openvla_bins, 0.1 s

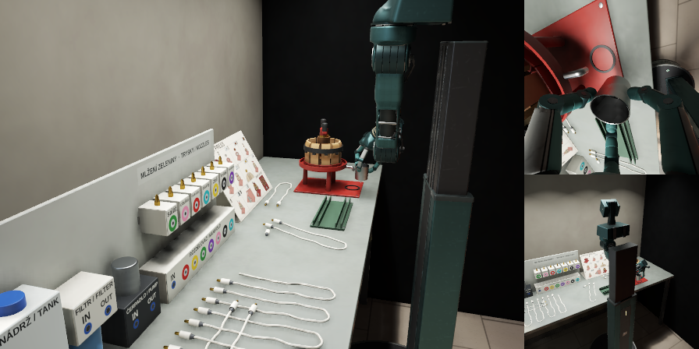R 433 -30 1874, -27 90 34, 43 43 -79, 53, tips 0 -34 152, 30 18 152, -30 17 152. Base. Camera 637, -1 -96 -29

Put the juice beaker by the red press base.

132 132 141 126 138 133 65 128 128 128 128 128 128 128 128 128 128 128 128
